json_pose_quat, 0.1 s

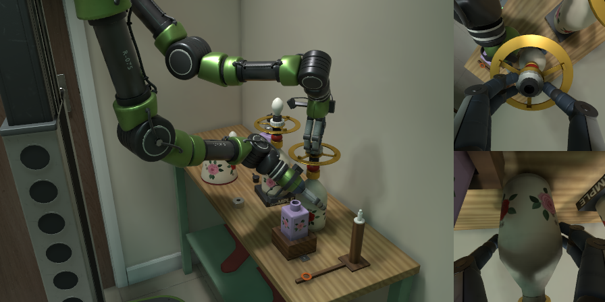R 586 -104 93, 66 17 -73, -25 97 0, 84, tips 0 -51 145, 12 50 146, -12 50 147. L 592 -103 263, -4 -4 -100, 65 76 -6, 35, tips 0 28 145, 12 -24 147, -12 -24 146. Base. Camera 100 -1099 792, 21 87 -44, 97 -25 -3
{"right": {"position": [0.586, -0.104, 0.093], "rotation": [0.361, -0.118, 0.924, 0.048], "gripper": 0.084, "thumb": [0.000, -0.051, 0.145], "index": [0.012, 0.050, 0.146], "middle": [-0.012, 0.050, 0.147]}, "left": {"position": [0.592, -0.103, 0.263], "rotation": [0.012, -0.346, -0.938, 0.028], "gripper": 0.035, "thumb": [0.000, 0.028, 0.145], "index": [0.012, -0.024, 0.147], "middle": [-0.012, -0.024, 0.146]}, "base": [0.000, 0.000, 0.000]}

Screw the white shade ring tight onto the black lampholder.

{"right": {"position": [0.587, -0.104, 0.094], "rotation": [0.361, -0.117, 0.924, 0.047], "gripper": 0.069, "thumb": [0.000, -0.020, 0.141], "index": [0.012, 0.025, 0.145], "middle": [-0.012, 0.026, 0.145]}, "left": {"position": [0.591, -0.102, 0.261], "rotation": [0.015, -0.603, -0.797, 0.023], "gripper": 0.020, "thumb": [0.000, 0.016, 0.142], "index": [0.012, -0.013, 0.144], "middle": [-0.012, -0.015, 0.143]}}
